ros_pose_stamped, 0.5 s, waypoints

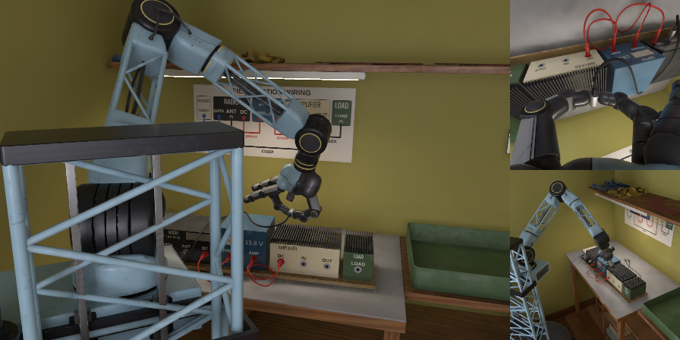R 375 -514 203, 44 -2 -90, 66 68 30, 9, tips 0 -19 157, 30 126 155, 0 14 159, -30 126 155. Base. Camera -719 98 636, 88 -40 -24, -41 -91 1
pose: {position: {x: 0.3751, y: -0.5143, z: 0.2031}, orientation: {x: 0.389, y: 0.893, z: 0.079, w: 0.212}}
gripper: {position: 0.0095}
thumb: {thumb_x: 0.0000, thumb_y: -0.0190, thumb_z: 0.1572}
index: {index_x: 0.0303, index_y: 0.1261, index_z: 0.1554}
middle: {middle_x: 0.0000, middle_y: 0.0138, middle_z: 0.1594}
ring: {ring_x: -0.0303, ring_y: 0.1264, ring_z: 0.1554}
base: {forward: 0.0000, left: 0.0000, turn_left: 0.000}

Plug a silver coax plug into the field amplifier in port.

pose: {position: {x: 0.2873, y: -0.4952, z: 0.1525}, orientation: {x: 0.361, y: 0.880, z: 0.212, w: 0.223}}
gripper: {position: 0.0000}
thumb: {thumb_x: 0.0000, thumb_y: 0.0018, thumb_z: 0.1433}
index: {index_x: 0.0303, index_y: 0.1265, index_z: 0.1550}
middle: {middle_x: 0.0000, middle_y: -0.0201, middle_z: 0.1334}
ring: {ring_x: -0.0303, ring_y: 0.1257, ring_z: 0.1562}
base: {forward: -0.0001, left: -0.0001, turn_left: 0.000}
